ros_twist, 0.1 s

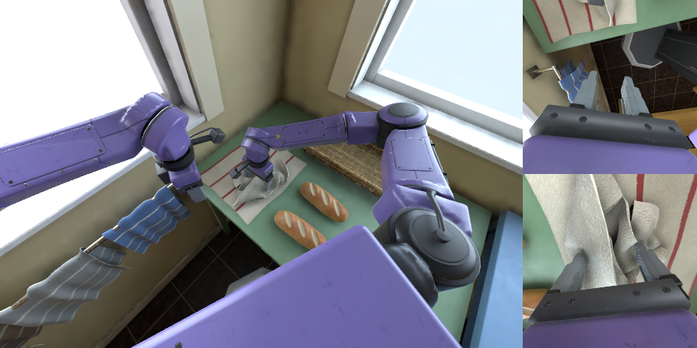R 450 -177 823, 3 1 -100, 91 42 3, 83. L 386 15 1018, 0 0 -100, -100 0 0, 42. Base. Head -26 57. Camera 112 -29 1438, 49 -24 -84, -44 -90 0

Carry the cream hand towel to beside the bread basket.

right_twist: {linear: {x: 0.000, y: 0.000, z: 0.000}, angular: {x: 0.00, y: 0.00, z: 0.00}}
right_gripper: {position: 0.073}
left_twist: {linear: {x: 0.000, y: 0.000, z: 0.000}, angular: {x: 0.00, y: 0.00, z: 0.00}}
left_gripper: {position: 0.042}
cmd_vel: {linear: {x: 0.000, y: 0.000}, angular: {z: 0.00}}
head: {pan: 0.00, tilt: 0.00}
